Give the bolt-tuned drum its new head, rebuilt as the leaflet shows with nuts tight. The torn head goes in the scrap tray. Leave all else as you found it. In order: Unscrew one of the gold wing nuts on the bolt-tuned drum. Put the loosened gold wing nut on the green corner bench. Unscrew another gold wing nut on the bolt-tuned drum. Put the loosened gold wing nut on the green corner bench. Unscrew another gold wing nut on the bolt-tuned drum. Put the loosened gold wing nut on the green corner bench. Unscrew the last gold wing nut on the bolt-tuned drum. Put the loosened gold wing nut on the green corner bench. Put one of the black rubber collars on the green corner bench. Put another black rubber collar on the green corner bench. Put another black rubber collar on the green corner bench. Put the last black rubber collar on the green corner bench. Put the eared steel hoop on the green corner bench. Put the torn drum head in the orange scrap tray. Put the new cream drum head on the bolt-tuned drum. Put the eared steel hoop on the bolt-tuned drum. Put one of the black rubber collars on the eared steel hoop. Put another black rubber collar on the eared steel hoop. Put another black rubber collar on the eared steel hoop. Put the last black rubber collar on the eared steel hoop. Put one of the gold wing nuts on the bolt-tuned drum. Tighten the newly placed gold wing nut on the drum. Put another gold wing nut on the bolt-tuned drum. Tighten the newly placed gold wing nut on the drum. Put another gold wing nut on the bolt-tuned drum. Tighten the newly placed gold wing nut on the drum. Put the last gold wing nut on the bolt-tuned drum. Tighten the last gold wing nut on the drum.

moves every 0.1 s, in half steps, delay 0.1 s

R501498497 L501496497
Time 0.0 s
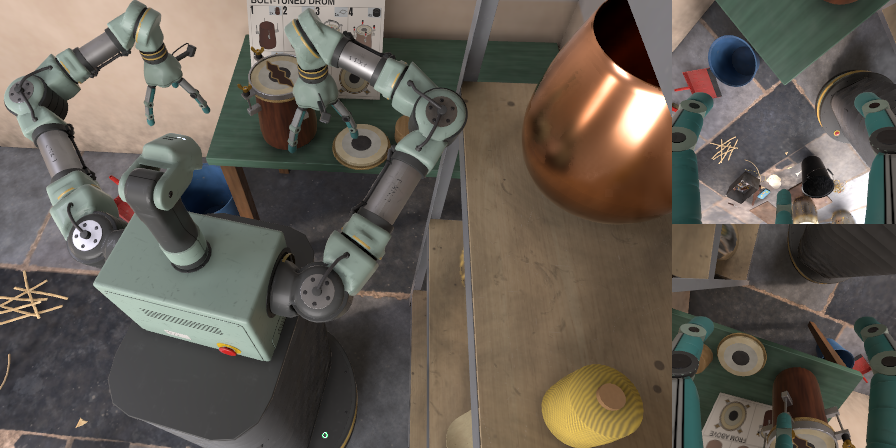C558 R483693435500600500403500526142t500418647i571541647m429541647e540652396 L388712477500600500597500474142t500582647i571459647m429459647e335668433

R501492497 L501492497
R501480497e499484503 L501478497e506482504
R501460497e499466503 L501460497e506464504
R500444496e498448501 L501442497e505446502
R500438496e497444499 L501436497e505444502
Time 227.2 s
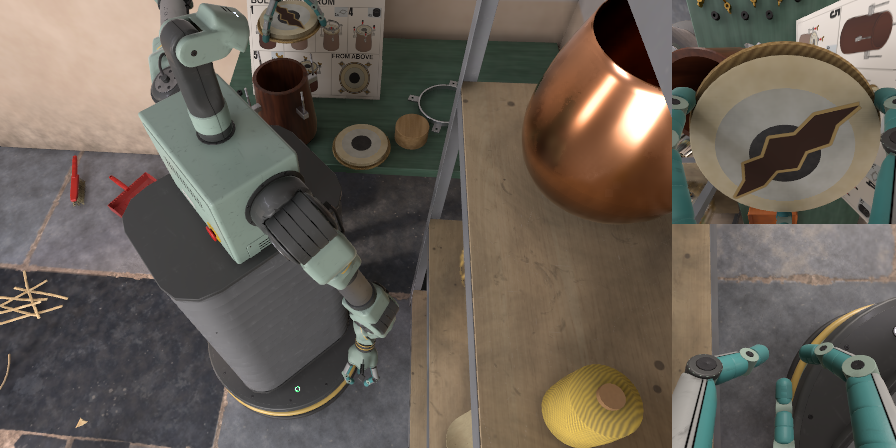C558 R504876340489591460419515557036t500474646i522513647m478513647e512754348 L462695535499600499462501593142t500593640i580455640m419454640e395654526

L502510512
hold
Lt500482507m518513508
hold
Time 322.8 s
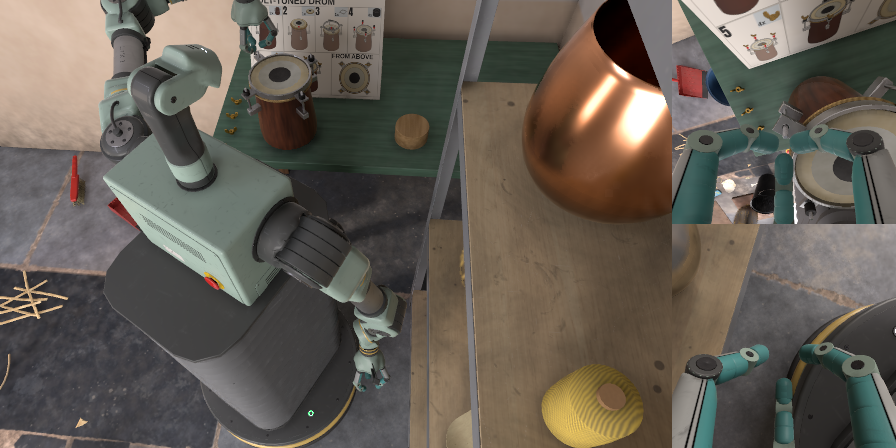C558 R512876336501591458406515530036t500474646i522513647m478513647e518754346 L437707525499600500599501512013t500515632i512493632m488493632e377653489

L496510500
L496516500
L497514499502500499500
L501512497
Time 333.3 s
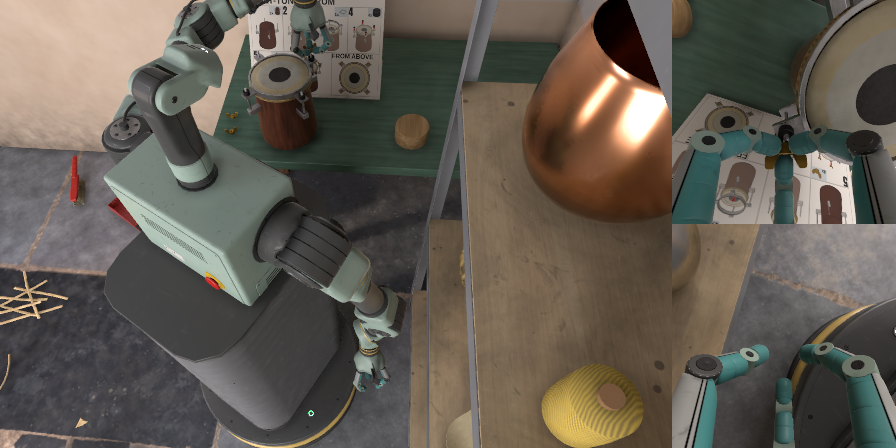C558 R512876336501591458406515530036t500474646i522513647m478513647e518754346 L475710520501600500428500431011t500514631i510494631m488493632e413667491

L499508496
hold
hold
L499500496
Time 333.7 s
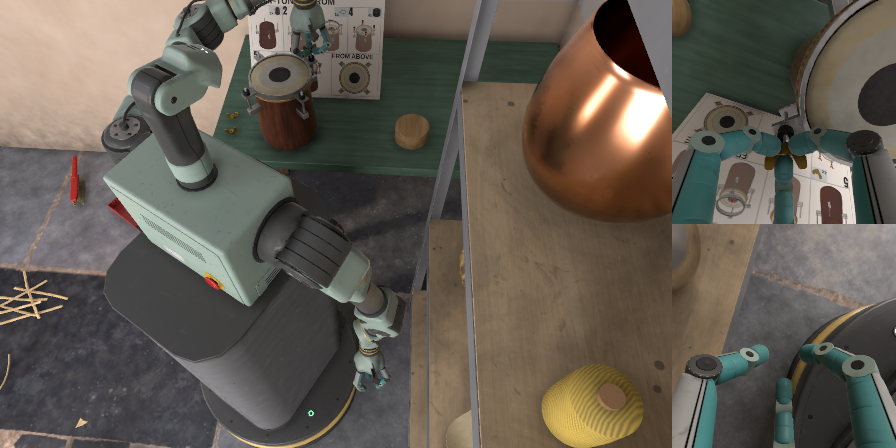C558 R512876336501591458406515530036t500474646i522513647m478513647e518754346 L475710520501600500428501430011t500514631i510494631m488493632e413668491

L499496496
L500496494
L501496491
L501502491
L499506492t500498500m508503495
L500508494
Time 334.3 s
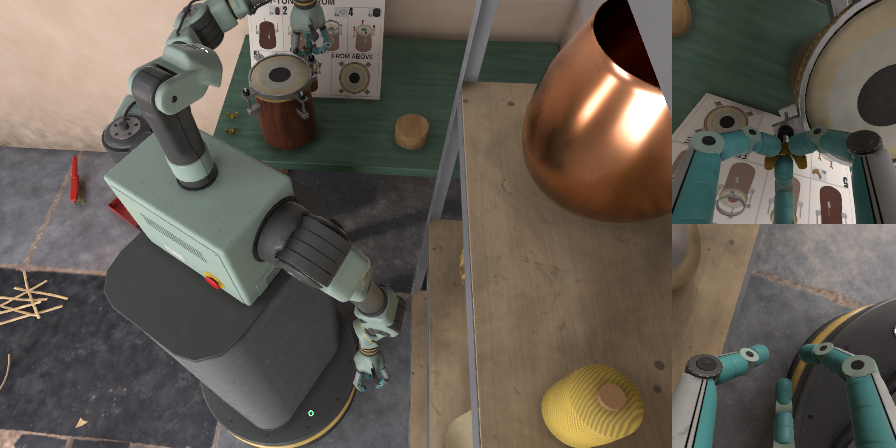C558 R512876336501591458406515530036t500474646i522513647m478513647e518754346 L475710520501600500428501430011t500514631i510494631m487492632e413668491

hold
hold
L500500494
L499496492
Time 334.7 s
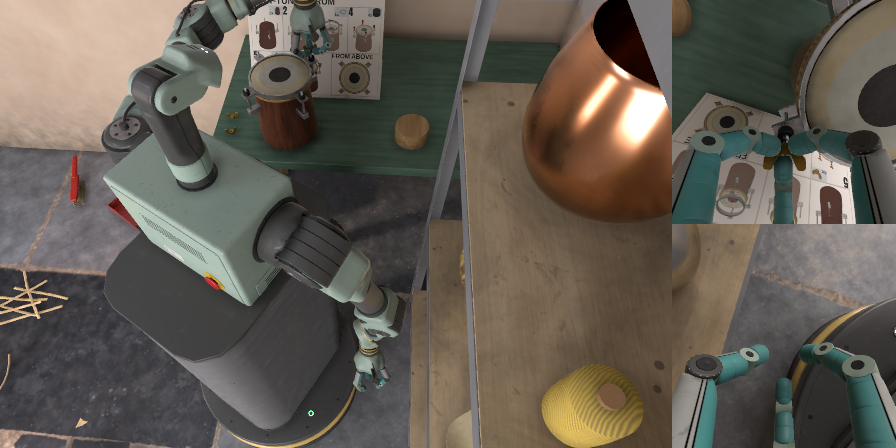C558 R512876336501591458406515530036t500474646i522513647m478513647e518754346 L475710520501600500428501430011t500513632i510494631m487492632e413668491

L500496489
L500498487
L500502487
L500508487
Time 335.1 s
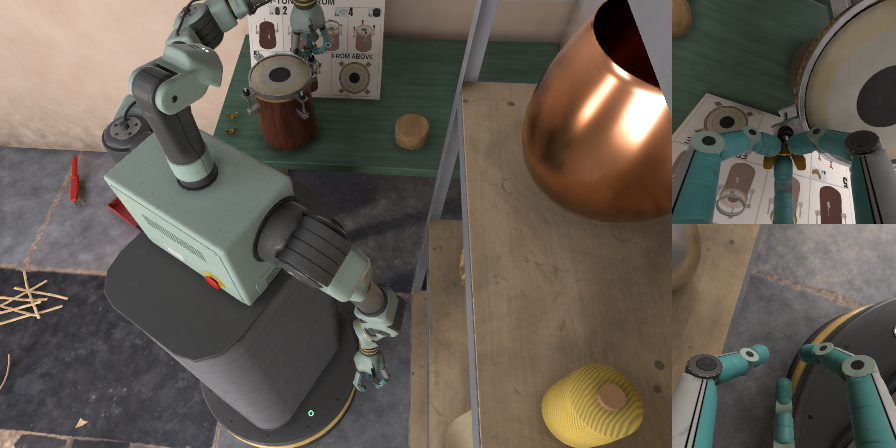C558 R512876336501591458406515530036t500474646i522513647m478513647e518754346 L475710520501600500428501430011t500513632i510494631m487491632e412668491

hold
hold
hold
L500502489i495502497
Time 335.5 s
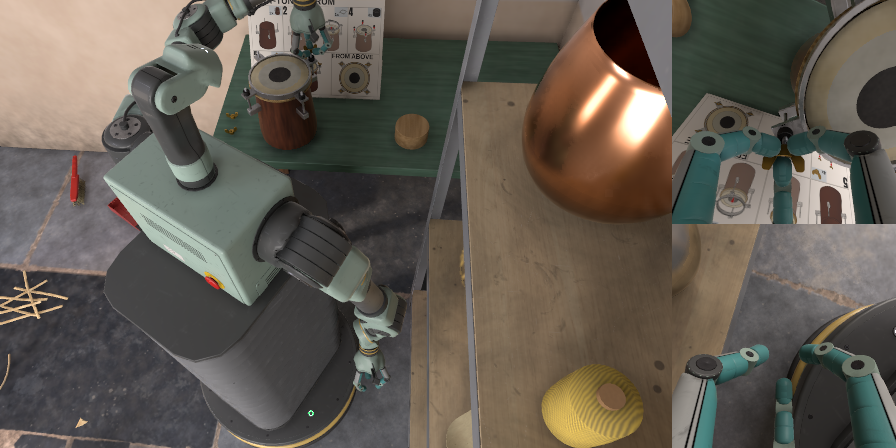C558 R512876336501591458406515530036t500474646i522513647m478513647e518754346 L475710520501600501428501430011t500513631i510493631m487491631e412668491

L500498489
L500498494
L500498496
L500504496
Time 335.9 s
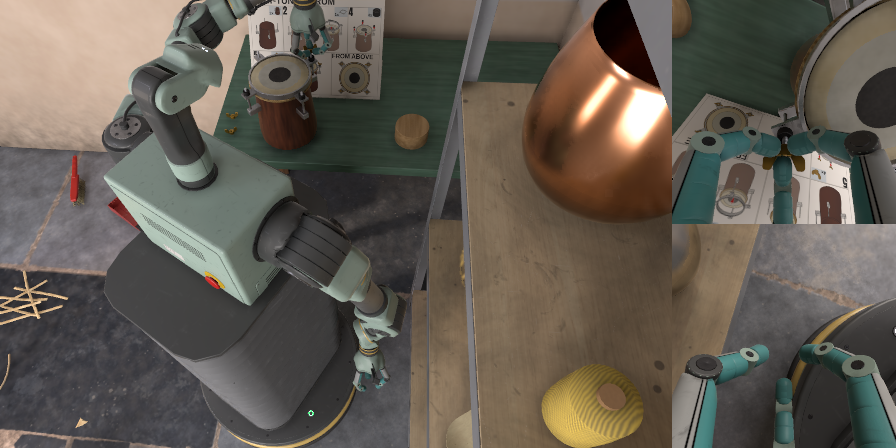C558 R512876336501591458406515530036t500474646i522513647m478513647e518754346 L475710520501600500428501430011t500513632i510494631m487491632e412668491

L500508496
hold
L500508496
hold
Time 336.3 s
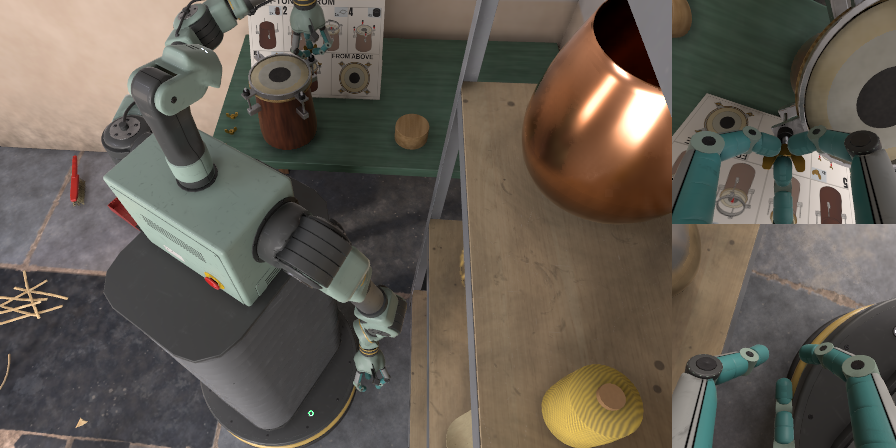C558 R512876336501591458406515530036t500474646i522513647m478513647e518754346 L475710520501600500428501430011t500513632i510494631m487491631e413668491

hold
L500502494
L500498494
L502496495
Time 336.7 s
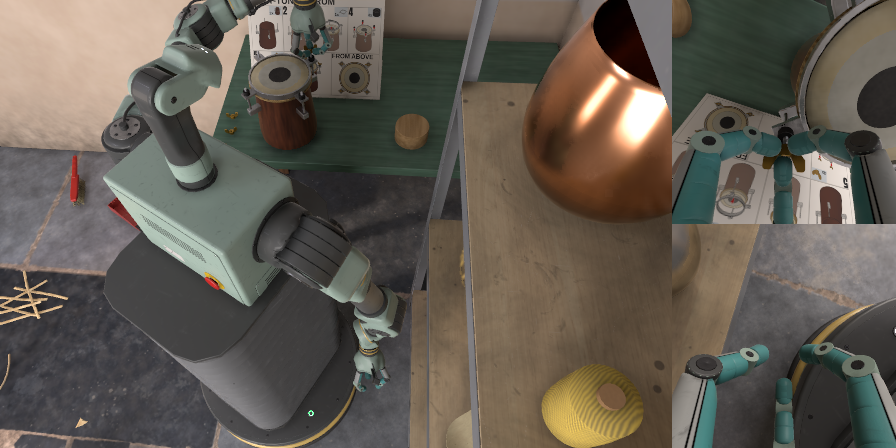C558 R512876336501591458406515530036t500474646i522513647m478513647e518754346 L475710520501600500428501430011t500513632i510494631m487492631e413668491

L503498497
L503502497
L503508497
hold
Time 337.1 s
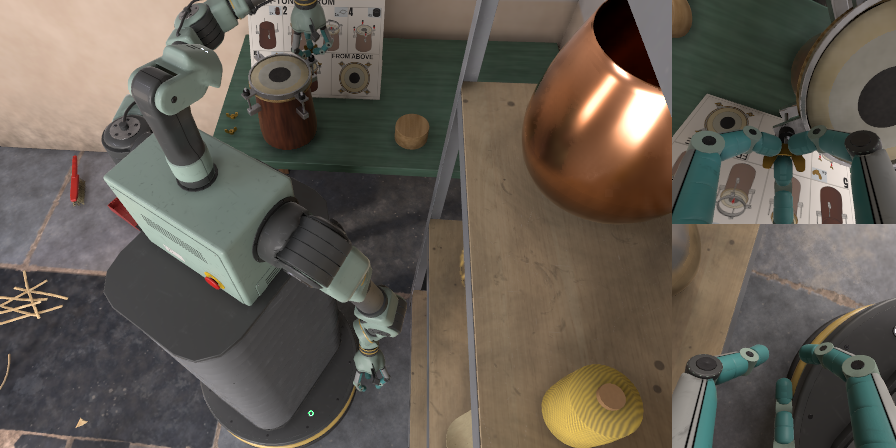C558 R512876336501591458406515530036t500474646i522513647m478513647e518754346 L476710520501600500428501430010t500513632i510494631m487492631e413668491

L500508496
hold
hold
L500500496
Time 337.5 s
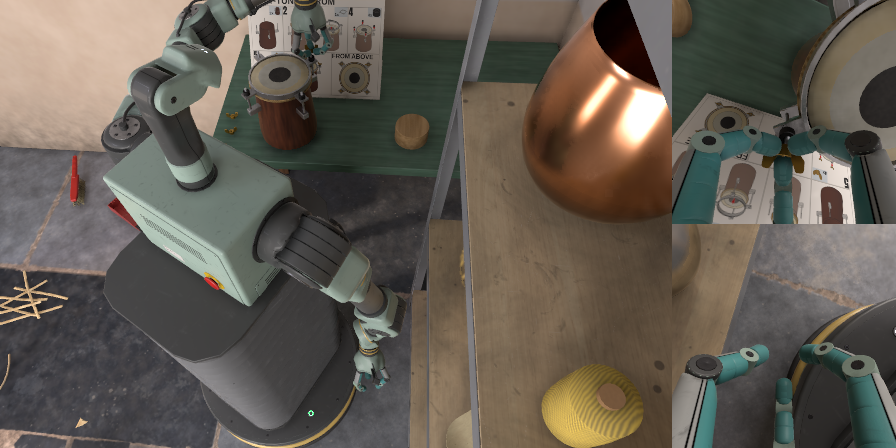C558 R512876336501591458406515530036t500474646i522513647m478513647e518754346 L476710520501600500428501430010t500513631i510494631m488492631e413668491

L500496496
L498496494
hold
L496502495
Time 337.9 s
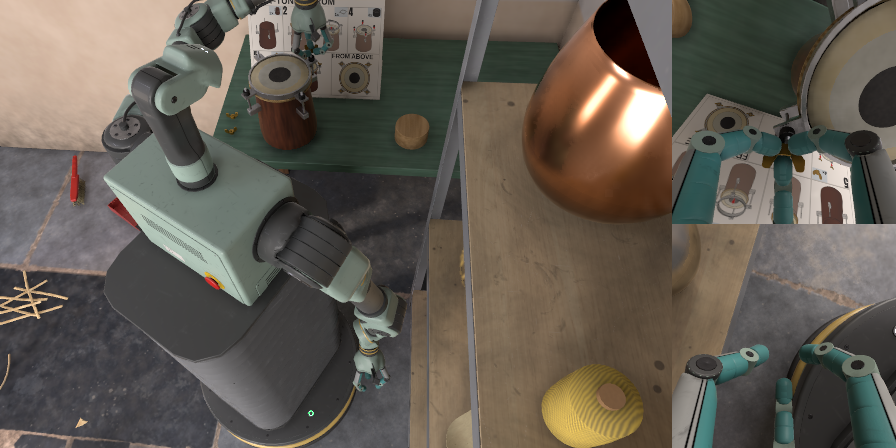C558 R512876336501591458406515530036t500474646i522513647m478513647e518754346 L476710520501600500428500431010t500513632i510494631m488492631e413667491

L498506494
L498508494t499500500i494500496m507504496
hold
hold
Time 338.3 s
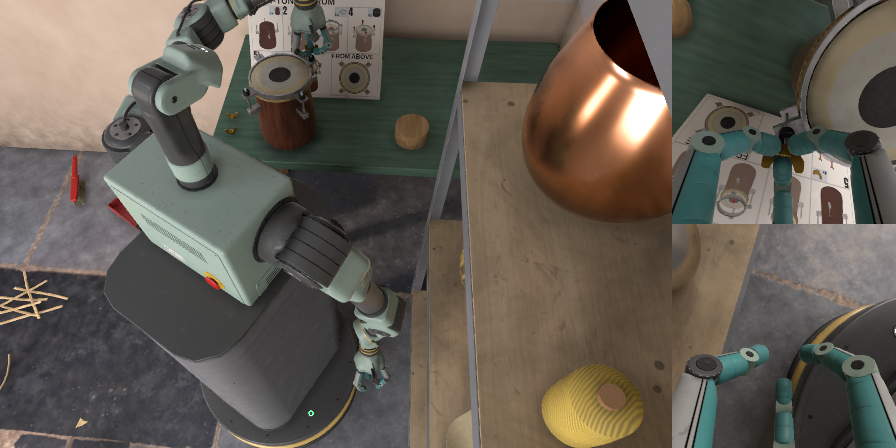C558 R512876336501591458406515530036t500474646i522513647m478513647e518754346 L476710520501600500428501431011t500513631i510494631m488491631e413668491

Li494501496m507504497
hold
hold
L498500494
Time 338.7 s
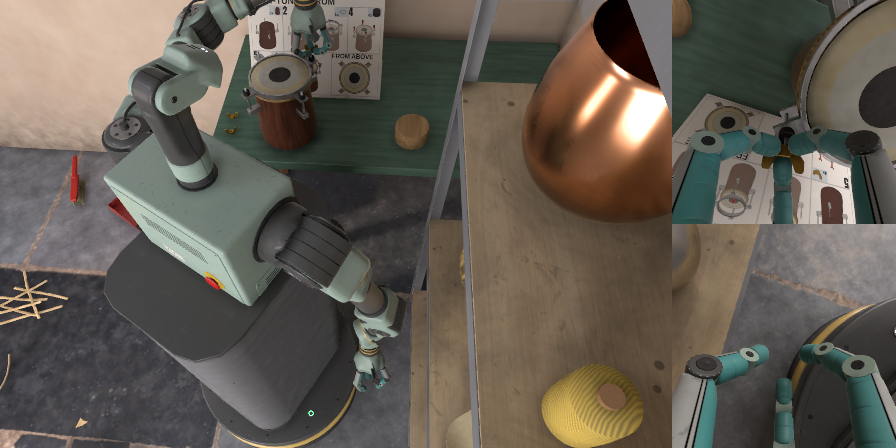C558 R512876336501591458406515530036t500474646i522513647m478513647e518754346 L476710520501600500428501431011t500513631i510494631m488491631e413668491

L498496494
hold
L497498497
L497502497
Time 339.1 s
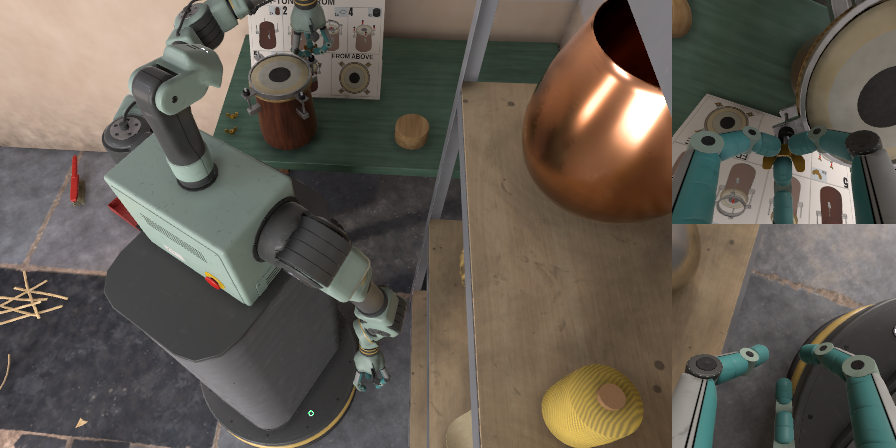C558 R512876336501591458406515530036t500474646i522513647m478513647e518754346 L475710520501600500428501431011t500513632i510494631m488491632e413667491

L497506497
L499508496
hold
hold
